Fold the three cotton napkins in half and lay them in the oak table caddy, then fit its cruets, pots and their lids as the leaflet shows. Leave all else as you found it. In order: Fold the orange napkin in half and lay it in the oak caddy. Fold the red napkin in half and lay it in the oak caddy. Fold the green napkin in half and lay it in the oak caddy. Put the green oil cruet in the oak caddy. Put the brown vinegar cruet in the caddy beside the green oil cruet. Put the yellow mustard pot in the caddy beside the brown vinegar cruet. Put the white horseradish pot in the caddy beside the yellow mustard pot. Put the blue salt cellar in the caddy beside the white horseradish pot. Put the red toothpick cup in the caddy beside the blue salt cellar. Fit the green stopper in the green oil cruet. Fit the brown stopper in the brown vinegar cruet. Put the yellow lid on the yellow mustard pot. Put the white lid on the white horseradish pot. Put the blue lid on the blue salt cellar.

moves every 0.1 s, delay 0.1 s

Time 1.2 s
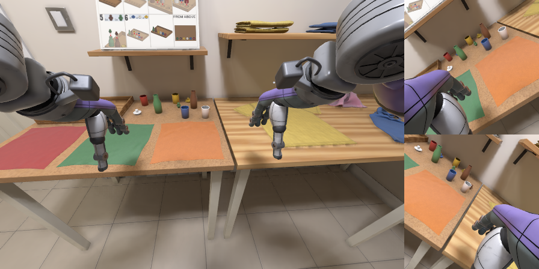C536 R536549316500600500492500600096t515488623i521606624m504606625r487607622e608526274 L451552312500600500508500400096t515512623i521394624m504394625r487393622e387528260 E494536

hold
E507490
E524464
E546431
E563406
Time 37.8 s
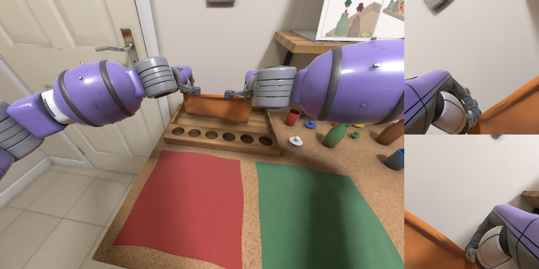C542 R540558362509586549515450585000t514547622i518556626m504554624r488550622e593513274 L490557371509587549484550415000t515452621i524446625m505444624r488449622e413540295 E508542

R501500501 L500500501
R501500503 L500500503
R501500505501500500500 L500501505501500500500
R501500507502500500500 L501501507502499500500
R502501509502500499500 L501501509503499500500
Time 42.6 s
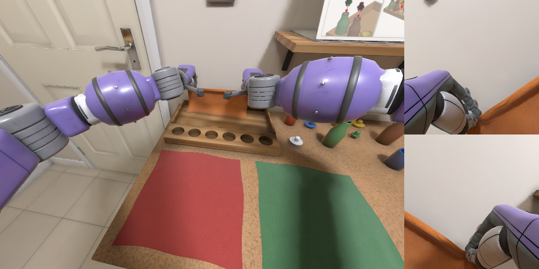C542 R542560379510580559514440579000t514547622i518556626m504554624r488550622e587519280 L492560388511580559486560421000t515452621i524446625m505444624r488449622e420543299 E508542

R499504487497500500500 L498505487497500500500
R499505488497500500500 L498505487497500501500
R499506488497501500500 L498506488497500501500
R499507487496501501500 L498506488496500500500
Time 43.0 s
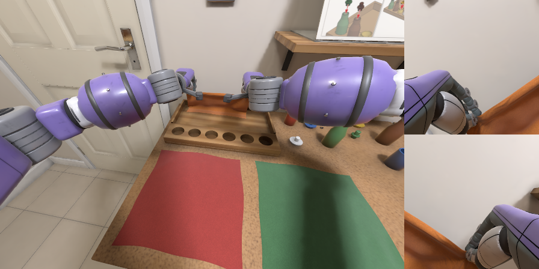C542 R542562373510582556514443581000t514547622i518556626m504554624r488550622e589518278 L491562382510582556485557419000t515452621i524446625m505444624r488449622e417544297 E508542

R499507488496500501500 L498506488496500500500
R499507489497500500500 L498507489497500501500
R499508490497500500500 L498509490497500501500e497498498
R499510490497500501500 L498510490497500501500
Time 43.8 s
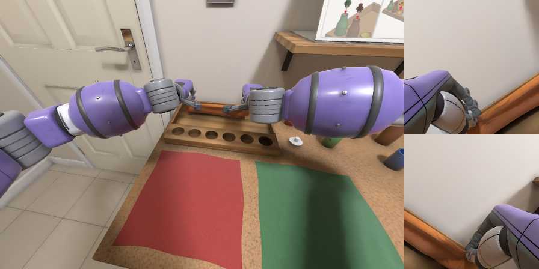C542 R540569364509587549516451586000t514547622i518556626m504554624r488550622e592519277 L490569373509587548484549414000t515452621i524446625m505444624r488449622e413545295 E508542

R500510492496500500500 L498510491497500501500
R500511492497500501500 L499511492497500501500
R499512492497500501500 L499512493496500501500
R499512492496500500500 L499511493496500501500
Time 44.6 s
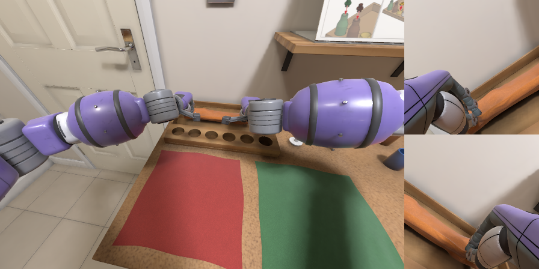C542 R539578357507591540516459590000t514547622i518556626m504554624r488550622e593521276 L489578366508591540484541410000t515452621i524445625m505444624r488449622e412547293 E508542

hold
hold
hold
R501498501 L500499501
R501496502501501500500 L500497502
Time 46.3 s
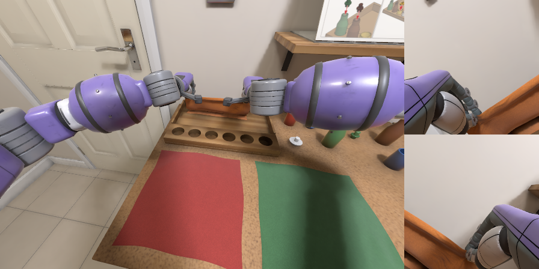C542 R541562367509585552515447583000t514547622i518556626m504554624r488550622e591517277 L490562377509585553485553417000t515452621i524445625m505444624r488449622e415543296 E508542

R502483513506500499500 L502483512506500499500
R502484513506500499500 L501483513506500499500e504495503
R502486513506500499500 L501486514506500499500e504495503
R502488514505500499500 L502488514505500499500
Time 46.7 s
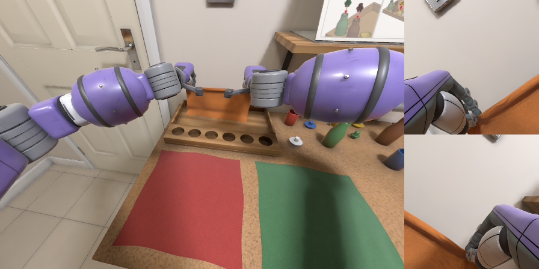C542 R541555373511580559514440578000t514547622i518556626m504554624r488550622e590516277 L491555382510580559486560421000t515452621i524446625m505444624r488449622e417542297 E508542

R503490516504501499500 L502490515504500499500
R503492517504500500500 L502491517504500499500
R502495515503500500500 L502494516
R503496513 L502496513502500500500
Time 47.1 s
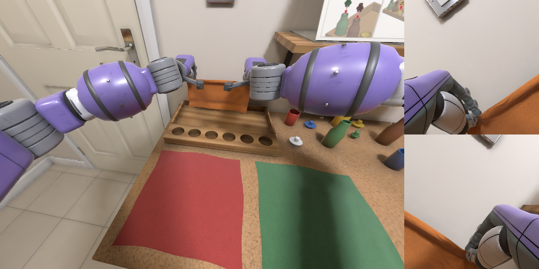C542 R542551380512576564514435575000t514547622i518556626m504554624r488550622e588516279 L492551389511576564487565425000t515452621i524446625m505444624r488449622e420541299 E508542

R502497509 L500498509
R501499506501500500500 L500499506
L500499503
hold
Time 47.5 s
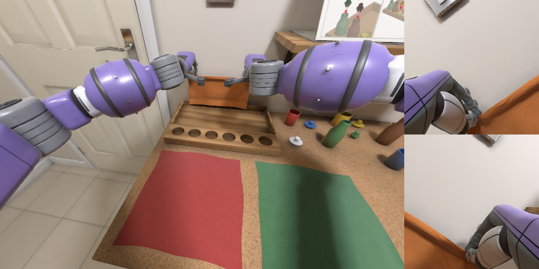C542 R543549384512575565514434574000t514547622i518556626m504554624r488550622e586516280 L493550393511575565487566426000t515452621i524446625m505444624r488449622e422541300 E508542

hold
hold
hold
hold
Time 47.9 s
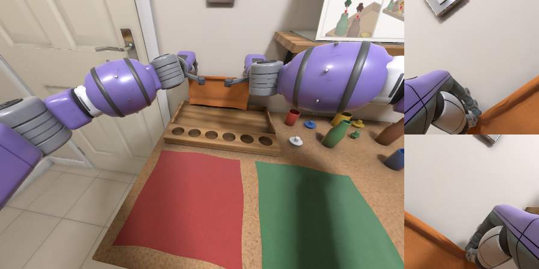C542 R543549384512575566514433573000t514547622i518556626m504554624r488550622e586516280 L493549393511575565487566426000t515452621i524446625m505444624r488449622e423541300 E508542

hold
hold
hold
hold
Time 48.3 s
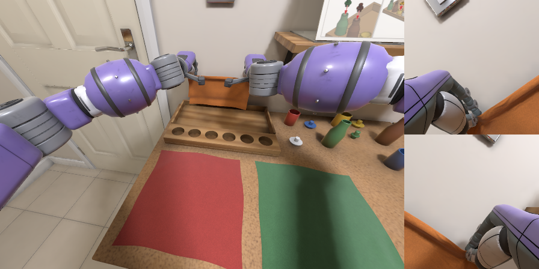C542 R543550384512575566514433573000t514547622i518556626m504554624r488550622e586516280 L493550393511575565487566426000t515452621i524446625m505444624r488449622e423541300 E508542

R500500499 L499501499
R500501498 L499502498
R500503495499500500500 L499503495499500500500
R500505492497500500500 L499504492498500500500
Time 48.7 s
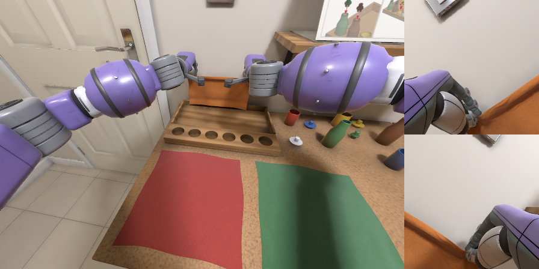C542 R543550383512575566514433573000t514547622i518556626m504554624r488550622e586516280 L493550393511575565487566426000t515452621i524446625m505444624r488449622e422541300 E508542

R499505489496500500500 L498505489496500500500
R498506486495500500500 L497506487495500501500e492496497
R499505485495500500500 L498505485495500501500e492495497
R499505485495500501500 L498504484495500501500e492496497
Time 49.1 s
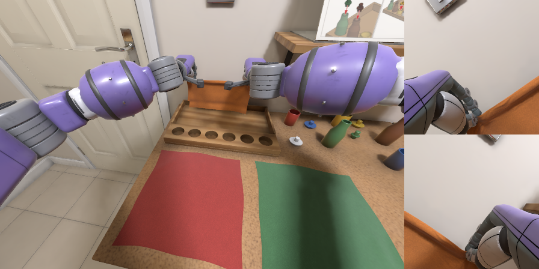C542 R542552379511578561514437577000t514547622i518556626m504554624r488550622e588516279 L492552388511578562487563423000t515452621i524446625m505444624r488449622e420541299 E508542

R499506485495500501500 L498505485495500501500e493497497
R498506485495500501500 L497506486495500501500
R499505488495500501500 L498505488495500501500
R499505491496500500500 L499505490496500501500
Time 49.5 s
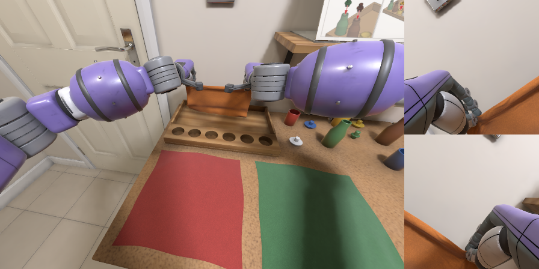C542 R541555372510582556515443581000t514547622i518556626m504554624r488550622e590514277 L491555382510582556486557419000t515452621i524446625m505444624r488449622e417540298 E508542

R500504494 L499503494
R500503497499500500500 L499502496498500500500
R500501499
R500500500499500500500
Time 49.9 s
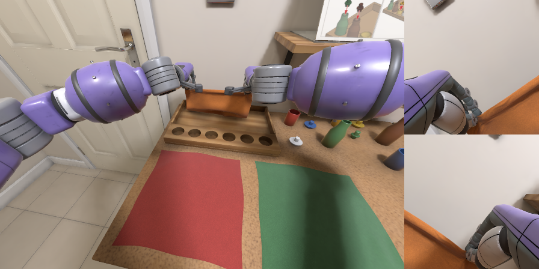C542 R541556369510584553515446583000t514547622i518556626m504554624r488550622e591514276 L491556378509584553485553417000t515452621i524445625m505444624r488449622e416540297 E508542

hold
hold
hold
L500500501
R501500502 L500500503501500500500
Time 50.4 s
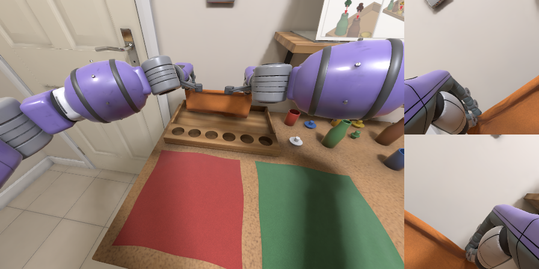C542 R541556369510585552515447583000t514547622i518556626m504554624r488550622e591514276 L491556378509585552485553416000t515452621i524445625m505444624r488449622e416539297 E508542

R501501504 L500501505
R501502506501500500500 L500501506501501500500
R501502508 L501502508
R502502510501501500500 L501502510501500500500
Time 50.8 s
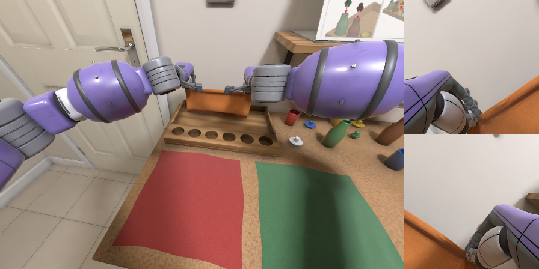C542 R541557371509584553515446583000t514547622i518556626m504554624r488550622e590515277 L491557380510584553485554417000t515452621i524445625m505444624r488449622e416540297 E508542

R502503511501500500500 L501503511502500500500
R502503510502500500500e496502503 L501503510
R502503509e494500504 L501503508
R501502507e496502503 L501502507501500500500
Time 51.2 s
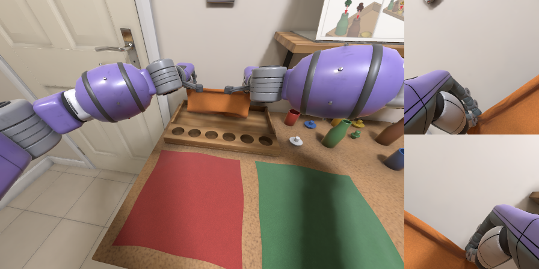C542 R542558375510583554515445582000t514547622i518556626m504554624r488550622e589516278 L491558384510583554485555418000t515452621i524445625m505444624r488449622e418541298 E508542

R501502505501500499500e497501502 L500501505
Re499502501 L500501503
R501500502
R501501501
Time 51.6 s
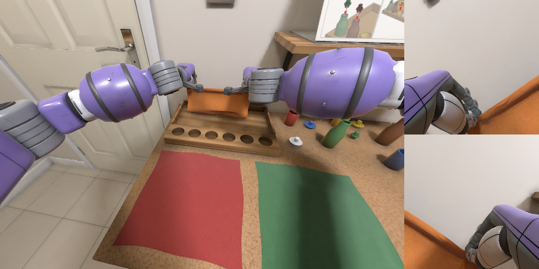C542 R542559377510583555515444582000t514547622i518556626m504554624r488550622e587516279 L491559386510583555485556418000t515452621i524446625m505444624r488449622e419541299 E508542

hold
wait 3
R501501499 L500500499
R501501497499500500500 L500501498
R500502495 L499501495499500500500
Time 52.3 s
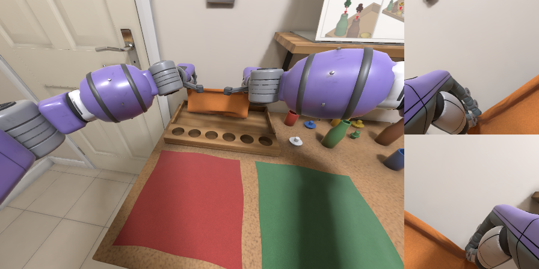C542 R542559377510583555515444581000t514547622i518556626m504554624r488550622e588517279 L492559386510583555485556418000t515452621i524446625m505444624r488449622e419541299 E508542

R500502493498500500500 L499502492
R499504490497500500500 L499503489498500500500
R499505487497500500500 L498505488497499500500
R499506486497500501500 L498505487497500500500
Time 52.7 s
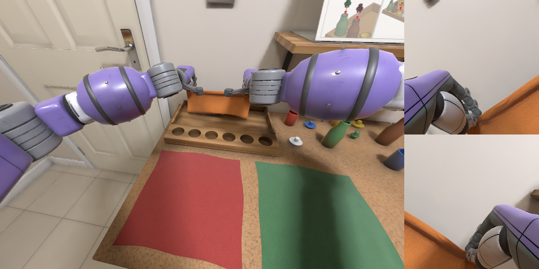C542 R542560374510584553515446583000t514547622i518556626m504554624r488550622e589516278 L491560383510584554485554417000t515452621i524446625m505444624r488449622e418542298 E508542

R499506486497500501500 L498506486497500500500
R498506486497500500500 L498506486497500501500e493497497
R499507487496500500500 L498507487496500501500
R499508488 L498508488
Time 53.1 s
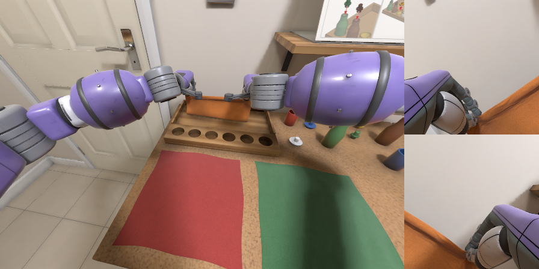C542 R541563368509586549515450585000t514547622i518556626m504554624r488550622e591516277 L490563377509586550485551415000t515452621i524445625m505444624r488449622e415542296 E508542

R499509488497500500500 L498509488497500500500
R499511489497501500500 L498510489497500500500
R499511490497500501500 L498510490497500501500
R499512490497500501500 L498511490
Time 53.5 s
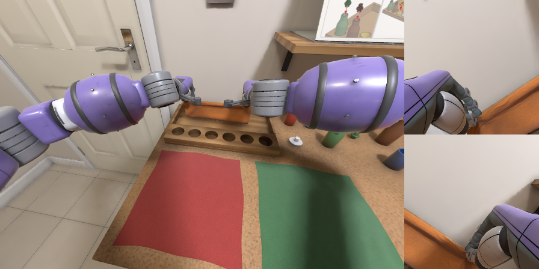C542 R540566362508589546516453587000t514547622i518556626m504554624r488550622e592517276 L490566372509588546485547413000t515452621i524445625m505444624r488449622e413543295 E508542

R499512490497500500500 L499512490498500501500
R499512491497500500500 L499512491497500500500
R499512492497500500500e500500500 L498512492497500500500
R499513492497500501500 L498513492497500501500
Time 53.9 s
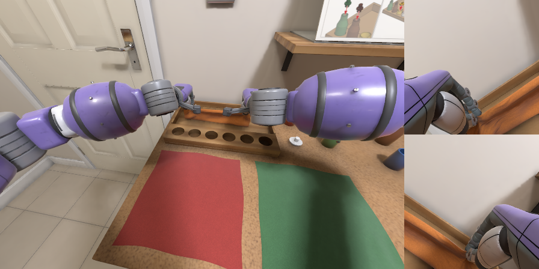C542 R539571358508590542516457589000t514547622i518556626m504554624r488550622e593519275 L489571367508590543484544411000t515452621i524445625m505444624r488449622e412545294 E508542

R499513493497500501500 L499513493497500501500
R500513494497500500500 L499512494497500501500
R500509496498500500500 L499509496497500500500
R500506497498500500500 L499507497
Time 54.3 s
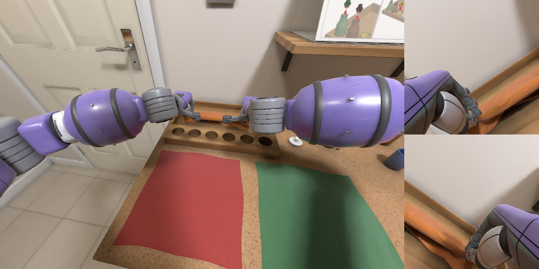C542 R539577355507592539516461591000t514547622i518556626m504554624r488550622e593520276 L489577364507592539484540410000t515452621i524445625m505444624r488449622e411547293 E508542

R500504498
L500502499
hold
hold
